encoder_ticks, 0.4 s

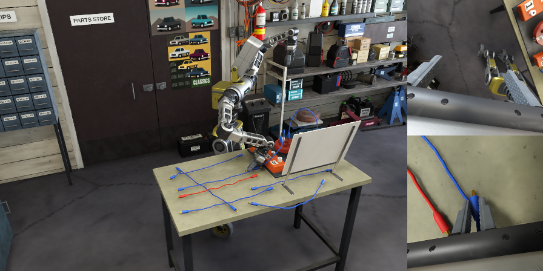R joints 51 70 -78 105 75 -100 10, 272 -397 23, -46 -24 -85, -46 89 0, 15. L joints -4 133 34 83 135 -115 19, 325 360 520, 0 0 -100, 0 -100 0, 110. Torso joints 478. Base. Camera 787 -2089 1151, -39 80 -45, 91 42 -4
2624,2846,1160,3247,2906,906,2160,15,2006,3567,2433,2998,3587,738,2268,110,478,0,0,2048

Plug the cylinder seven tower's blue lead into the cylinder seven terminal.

2629,2853,1167,3257,2915,900,2159,0,2007,3566,2433,2998,3587,738,2268,110,478,0,0,2048
